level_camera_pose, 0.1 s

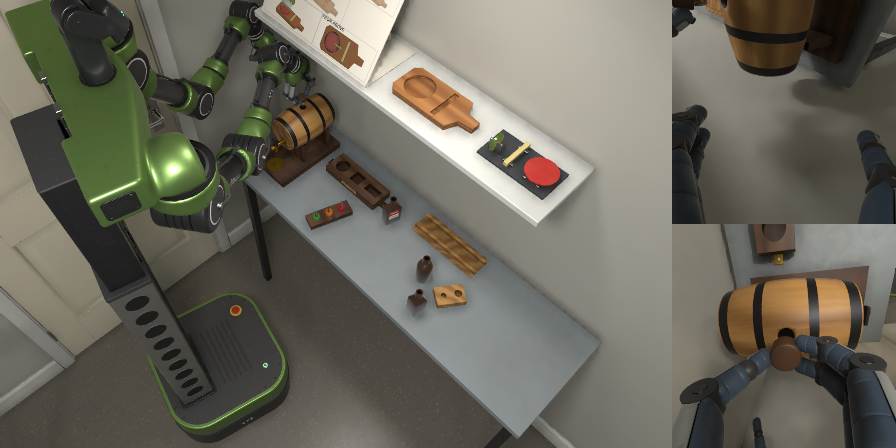R -113 1358 1370, 6 100 7, -73 9 -68, 19, tips 0 -18 144, 12 18 145, -12 16 144. L -157 1378 1540, 73 63 -24, -46 73 51, 126, tips 0 79 143, 12 -78 144, -12 -78 145. Base. Camera 1617, 0 84 54, 100 0 0
R472839592506600507427509432019t500500500i500500500m500500500 L461844635573563476454573551126t500500500i500500500m500500500 B500500500

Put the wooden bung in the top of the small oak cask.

R472841592506600507427509432004t500513495i500485494m500489495 Li500499500
